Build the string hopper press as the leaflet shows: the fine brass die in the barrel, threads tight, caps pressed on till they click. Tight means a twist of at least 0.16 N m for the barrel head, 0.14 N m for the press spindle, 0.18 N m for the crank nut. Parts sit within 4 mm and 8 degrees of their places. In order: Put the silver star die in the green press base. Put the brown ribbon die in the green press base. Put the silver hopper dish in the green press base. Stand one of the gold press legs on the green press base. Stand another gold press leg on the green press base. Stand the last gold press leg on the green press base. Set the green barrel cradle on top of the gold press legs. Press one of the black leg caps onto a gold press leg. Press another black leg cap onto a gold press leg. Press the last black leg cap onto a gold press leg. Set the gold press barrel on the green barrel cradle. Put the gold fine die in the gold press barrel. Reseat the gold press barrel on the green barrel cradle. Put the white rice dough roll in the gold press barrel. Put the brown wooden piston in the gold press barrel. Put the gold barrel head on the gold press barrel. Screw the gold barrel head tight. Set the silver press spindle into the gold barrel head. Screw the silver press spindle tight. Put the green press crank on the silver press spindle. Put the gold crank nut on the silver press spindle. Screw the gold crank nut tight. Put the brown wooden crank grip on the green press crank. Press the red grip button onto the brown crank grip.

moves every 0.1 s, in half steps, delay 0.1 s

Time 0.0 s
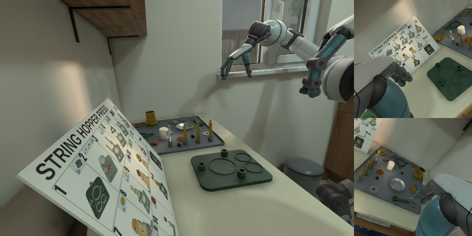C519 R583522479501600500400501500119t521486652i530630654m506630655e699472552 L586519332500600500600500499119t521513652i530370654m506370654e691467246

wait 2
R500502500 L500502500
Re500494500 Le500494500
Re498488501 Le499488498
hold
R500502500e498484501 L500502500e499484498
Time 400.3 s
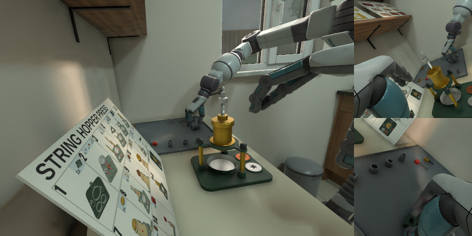C519 R520585456501600501410501457009t522537653i523580655m509554593e624475527 L549531311473590535554544428119t521514652i530370654m506370654e644442197

Rt502521493i504475492m500499496
Rt502524492i504475491
Rt502525491i504475491m500500496
Rm500500496
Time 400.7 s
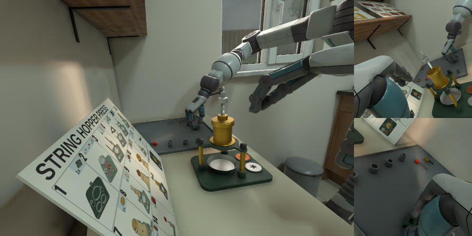C519 R520585457501600501410501457006t522538653i524576655m509554589e624475528 L549531311473590535554544428119t521514652i530370654m506370654e644442197

Rm500500496
R499488498t503524492m500500496
R500474497
R501456486500502500500m500500496
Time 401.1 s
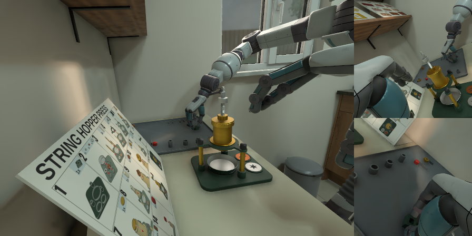C519 R520582456500600501410501457006t521539653i524576655m509554583e625474528 L549531311473590535554544428119t521514652i530370654m506370654e644442197

R505444469499504498500
R506430449500506500500m500500497
R507422438500506500500
R507418430500506500500m500501498e485478495
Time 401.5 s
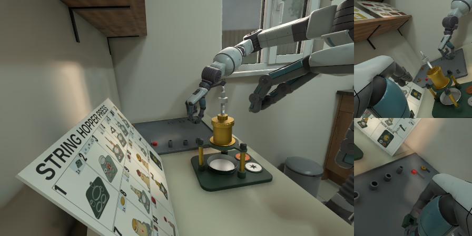C519 R521569447500600500408500460006t521539653i524576655m509554580e626473528 L549531311473590535554544428119t521514652i530370654m506370654e644442197

R509414425500506500500
R509412423500506500500
R512412423500506500500
R511412421502506499500e460470482
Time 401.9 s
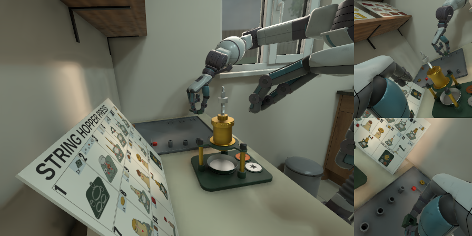C519 R523551432500600500407500465007t521539653i524576655m509555579e621468526 L549531311473590535554544428119t521514652i530370654m506370654e644442197

R511412421502506499500e453464477
R508412421500508500500e451462474
R509414423499508498500e451462471
R509410423500506500500e448458468
